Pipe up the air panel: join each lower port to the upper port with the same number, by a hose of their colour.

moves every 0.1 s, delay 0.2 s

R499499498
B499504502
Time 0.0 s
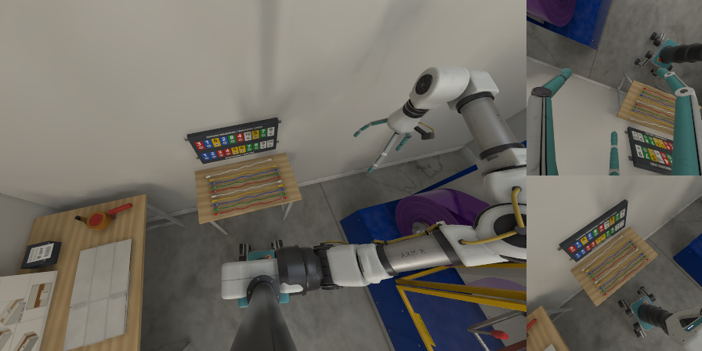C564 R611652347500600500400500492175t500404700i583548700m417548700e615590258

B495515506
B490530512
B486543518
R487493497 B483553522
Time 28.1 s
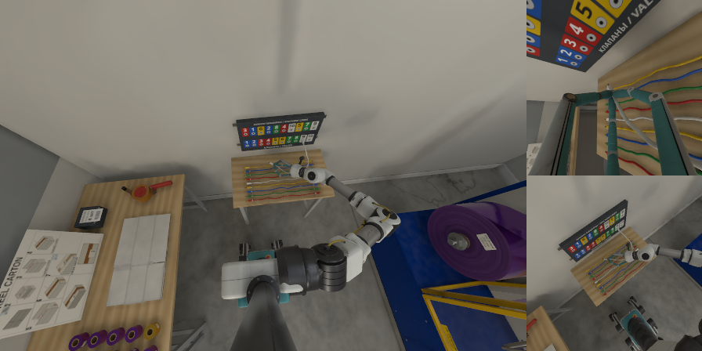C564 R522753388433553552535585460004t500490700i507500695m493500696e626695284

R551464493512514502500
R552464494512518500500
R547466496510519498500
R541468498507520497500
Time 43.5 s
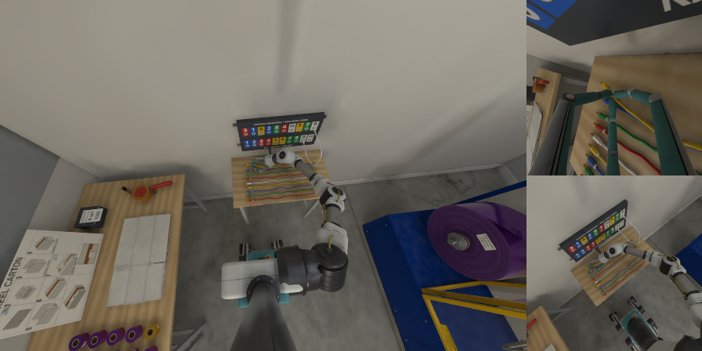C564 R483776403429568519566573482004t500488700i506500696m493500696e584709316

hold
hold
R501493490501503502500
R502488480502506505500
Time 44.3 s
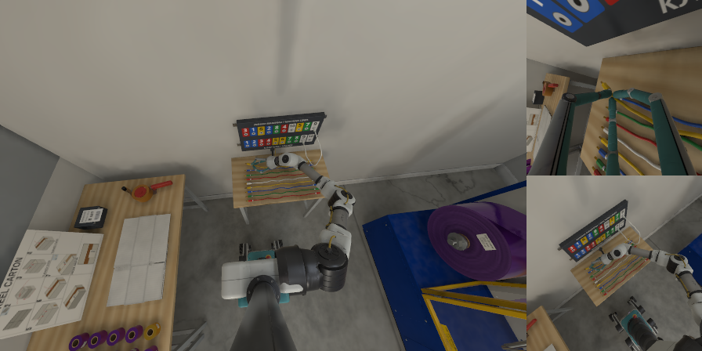C564 R485769397426562526559578479004t500488700i506500696m493500696e592709312

R519479469506523525500
R522481475506524522500
R524483481504525517500
R523485485502524513500
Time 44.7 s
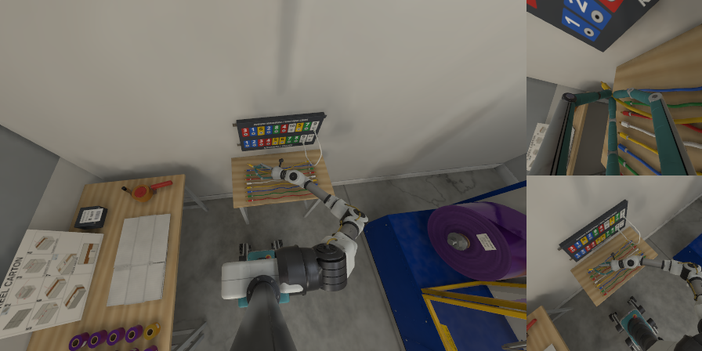C564 R489761387421539547530592475004t500488700i506500696m493500696e606717291

R517486489501519508500
R513488491500515504500
R510487494499512501500
R512489495497512499500
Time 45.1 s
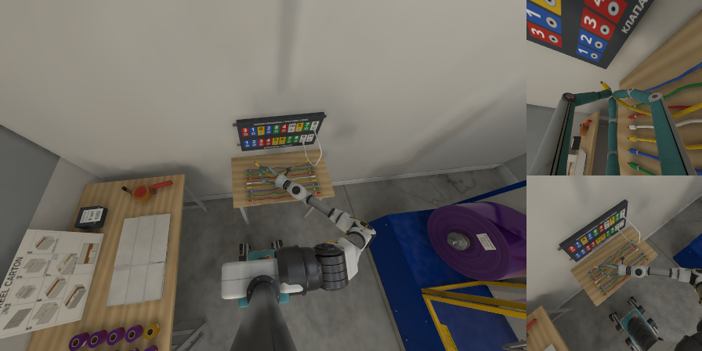C564 R497756384430527567511595472004t500488700i506500696m493500696e612720277

R514490495496512497500e516464520
R516491495495512495500
R516490496494511492500
R516489496493511491500
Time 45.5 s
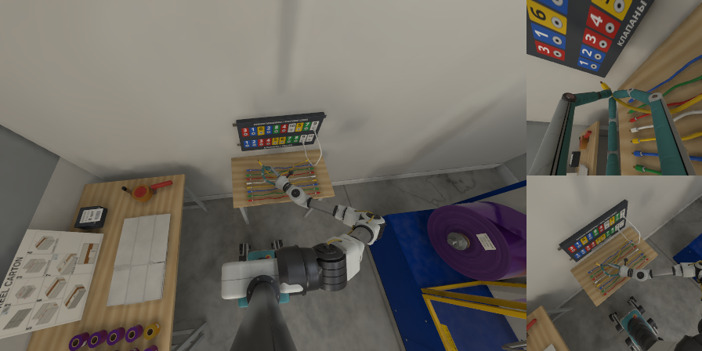C564 R502752383440530574507594468004t500488700i506500696m493500696e619708284

R517488497492511489500
R517488497491511489500
R519487499490512487500
R521486500489514487500
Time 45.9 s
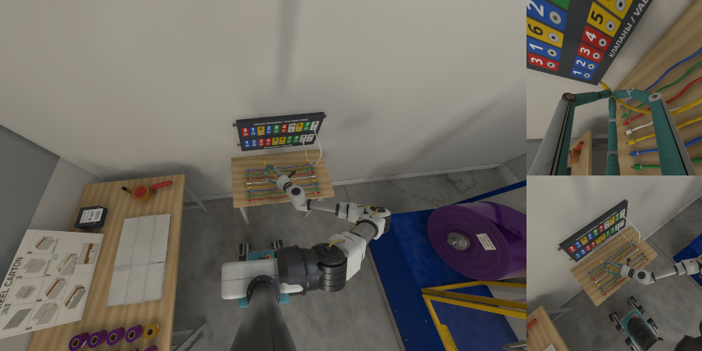C564 R509750383453541578512591460004t500488700i506500696m493500696e621699289

R525483505490518488500
R526483513491521491500
R519487534494521495500
R509492553497519498500
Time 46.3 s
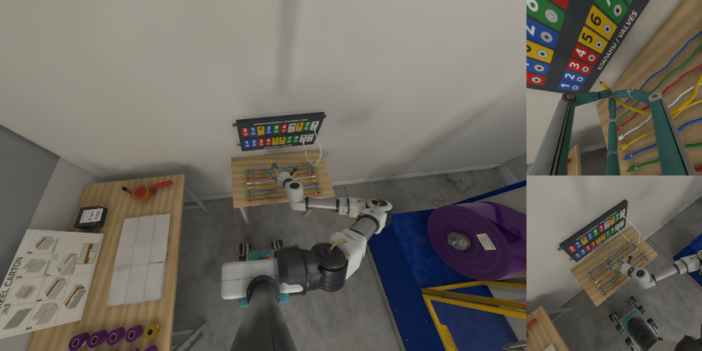C564 R518746384472555579516583447004t500488700i506500696m493500696e621693295

R500497561499514499500
R496498555500509500500
R496498536501505500500
R497498518
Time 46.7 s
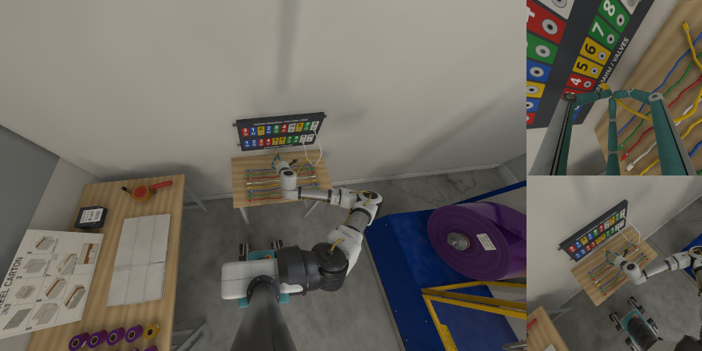C564 R522745400490559580507581441004t500488700i506500696m493500696e613693304

R498499506
R499498502
hold
hold
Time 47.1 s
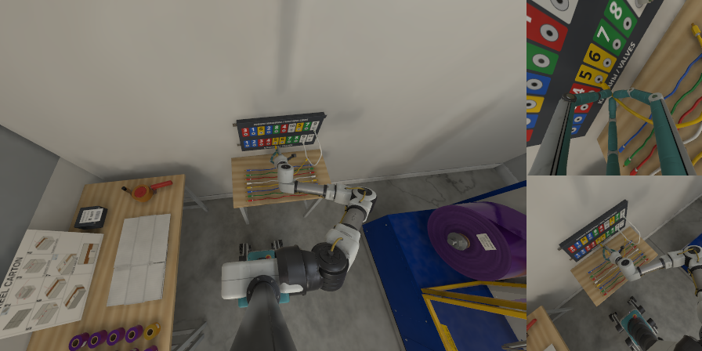C564 R522744407492558581505581442004t500488700i506500696m493500696e609694309

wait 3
R500497501
R502495503
R501496504
R500498504
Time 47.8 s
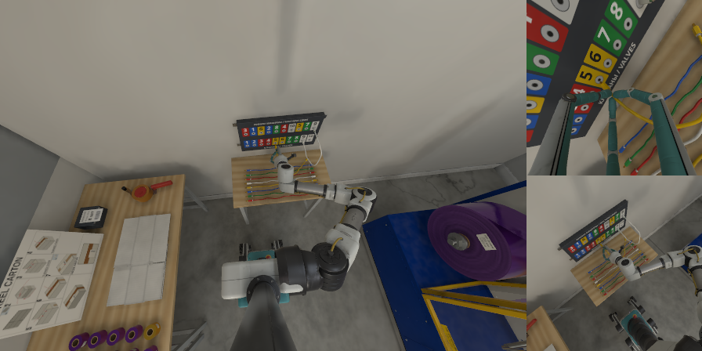C564 R522744407492558581505581442004t500488700i506500696m493500696e609694309

R498501503
R497501504
R497501505
R498500505
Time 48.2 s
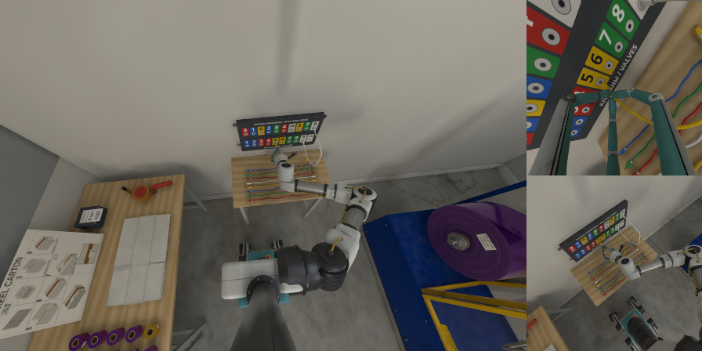C564 R523744409492558581505581442004t500488700i506500696m493500696e609693309

R498499504
R499498502
hold
hold
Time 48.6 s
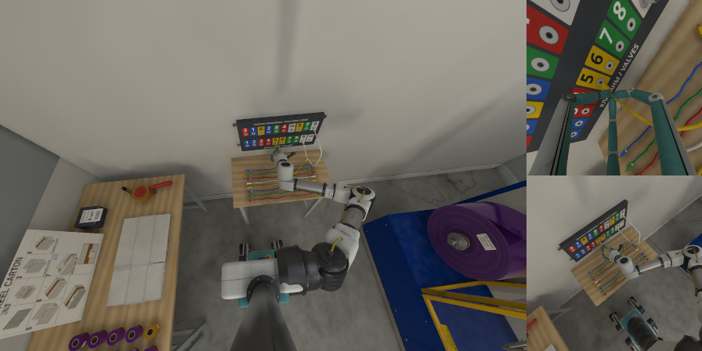C564 R522745411492558581505581442004t500488700i506501696m493500696e607694310

R499500501507500501500
R499502501513500501500
R499505501519500502500
R499506502521500502500
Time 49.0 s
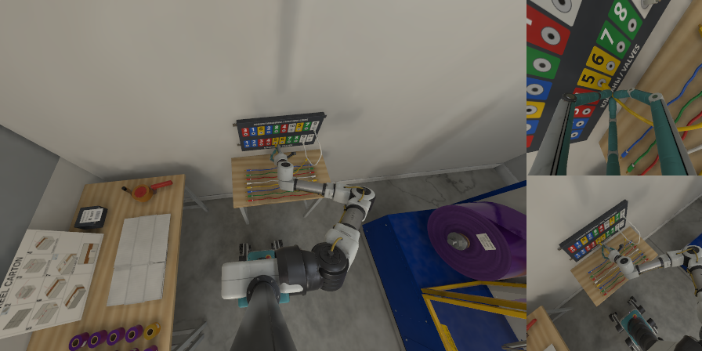C564 R522744411492556583505583445004t500488700i506501696m493500696e608694310

R498506502522500503500e498523486
R497505503522500502500
R497505504522500502500
R497505505521499502500
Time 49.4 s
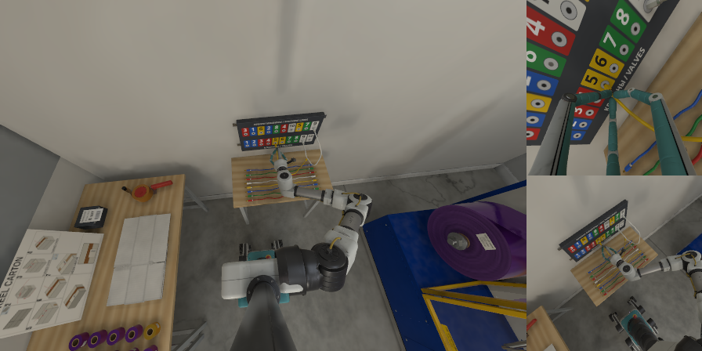C564 R522745412491536593503593464004t500488700i506501696m493500696e607702306

R497504507516499502500
R498500511
R498498514
R499497516
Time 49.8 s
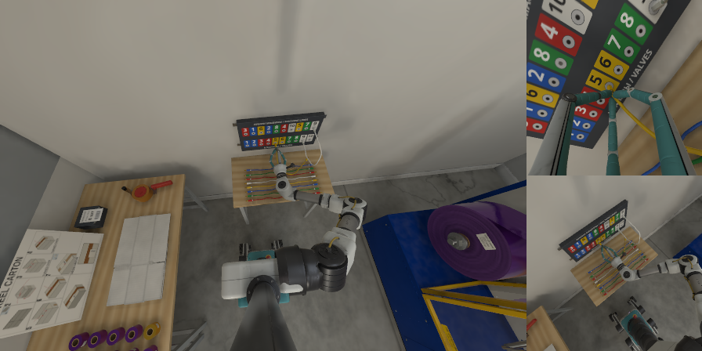C564 R521746413490516598501599484004t500489700i506500695m493500696e605708303

R500496515
R500496514
Rt500504500
Rt500505500
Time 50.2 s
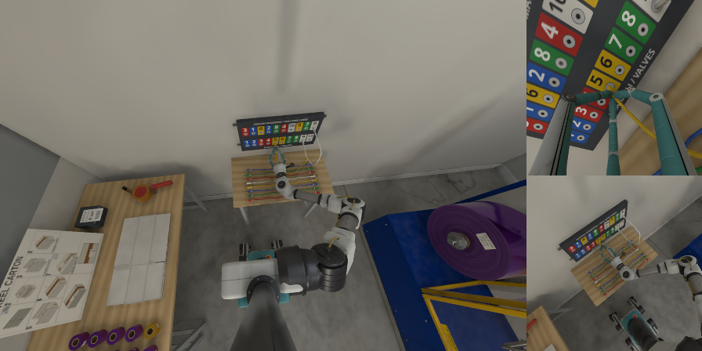C564 R521746416490514598500599486003t500489700i506502695m493501695e603709304

Rt500504500
hold
Rt500502499
hold
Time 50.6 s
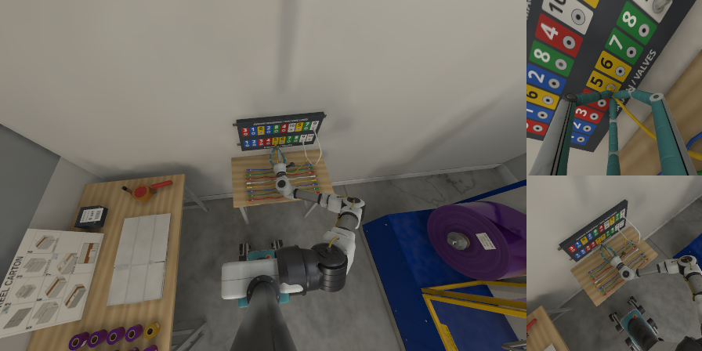C564 R521745417490514599500599486003t500490700i506502695m493502695e603709305

R500498506t500502500
R500497500t500502500
R501497495
R501497494
R501498495
R500498496
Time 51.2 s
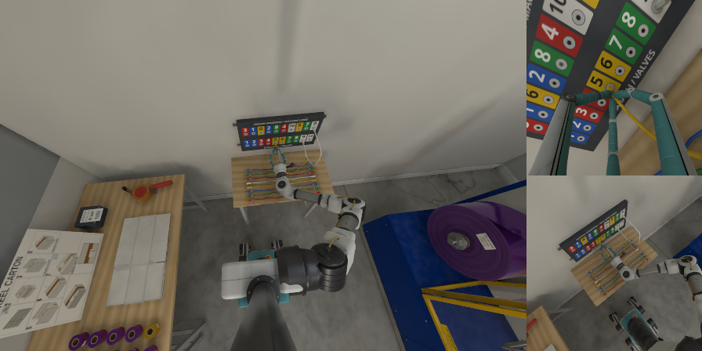C564 R521745415490514599500599486003t500489700i506501695m493500695e604709303

hold
hold
hold
hold
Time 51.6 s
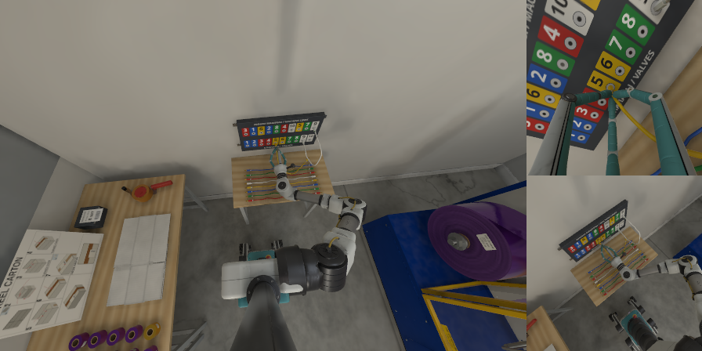C564 R522745413490514599500599486004t500489700i506500695m493499695e605709302

R500499497
R500499496
hold
R500498496
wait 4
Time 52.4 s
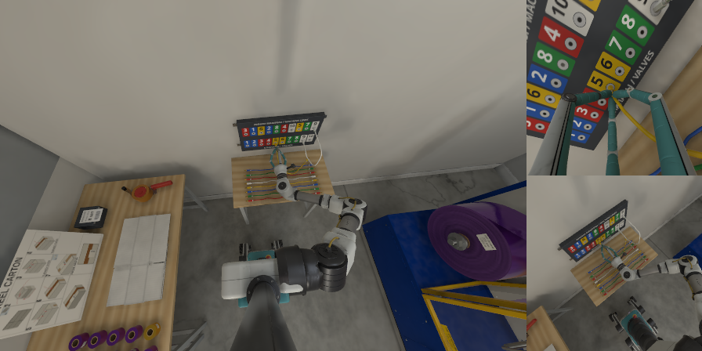C564 R522745413490514599500599486004t500488700i506500696m493499696e605709301

Rt500494499i510510505m491511505
R500498494t500493499i512512505m490513505
R501495479i512513504m490514504
R503490462t500499500i504503501m497503501
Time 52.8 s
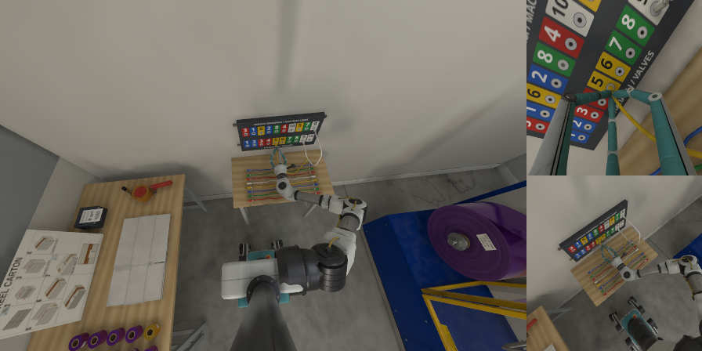C564 R522745413490514599500599486006t500488700i508501697m492500697e605709301

R505487442499501500500t500501500i498498499m501498499e523495479
R507485428498502500500i497496499m502496499e525496474
R508486421497504501500e523498472
R510488419496506501500i499499500m501499500e519502471
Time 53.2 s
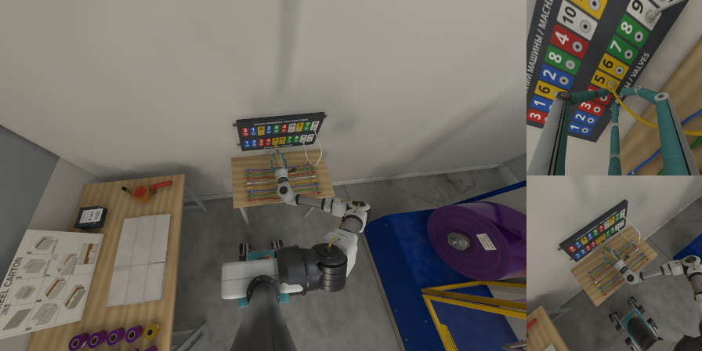C564 R523743403490514599500599486026t500482699i517511700m484511700e609708297

R520494425493510500500e517503472
R532500435489514498500e515502475
R548509458484519496500
R559516482481523496500
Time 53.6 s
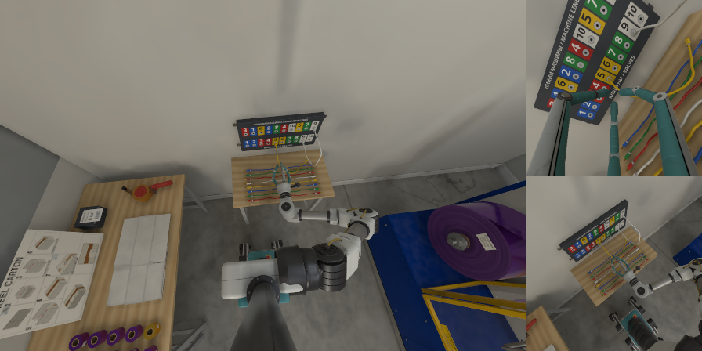C564 R527740378496519598499598481022t500483699i515509700m485509700e616709289

R565522505480526499500
R566525519482528503500
R564528530484529507500
R560532537486529510500
